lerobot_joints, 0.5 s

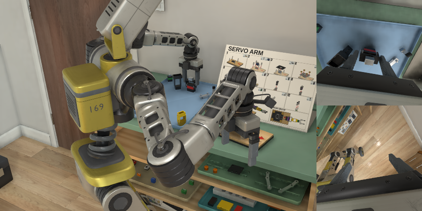R joints 97 110 -74 134 -76 108 -155, 220 -409 249, 0 0 -100, 0 -100 0, 110. L joints 82 45 -98 48 -85 76 27, 554 418 58, 0 0 -100, 41 -91 0, 61. Torso joints 416. Base. Camera -348 -1146 876, 37 81 -46, 89 -44 -6
{"right_j1.pos": 97.3, "right_j2.pos": 110.2, "right_j3.pos": -74.2, "right_j4.pos": 133.6, "right_j5.pos": -75.7, "right_j6.pos": 108.0, "right_j7.pos": -154.6, "right_grip.pos": 100, "left_j1.pos": 81.9, "left_j2.pos": 44.5, "left_j3.pos": -98.1, "left_j4.pos": 48.3, "left_j5.pos": -84.9, "left_j6.pos": 75.8, "left_j7.pos": 27.5, "left_grip.pos": 56, "t1.pos": 415.8, "forward.pos": 0.0, "left.pos": 0.0, "turn_left.pos": 0.0}

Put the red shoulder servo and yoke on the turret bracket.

{"right_j1.pos": 97.3, "right_j2.pos": 110.3, "right_j3.pos": -74.2, "right_j4.pos": 133.7, "right_j5.pos": -75.7, "right_j6.pos": 108.0, "right_j7.pos": -154.7, "right_grip.pos": 100, "left_j1.pos": 82.5, "left_j2.pos": 44.9, "left_j3.pos": -98.0, "left_j4.pos": 49.0, "left_j5.pos": -85.0, "left_j6.pos": 76.4, "left_j7.pos": 27.8, "left_grip.pos": 34, "t1.pos": 415.8, "forward.pos": 0.0, "left.pos": 0.0, "turn_left.pos": 0.0}
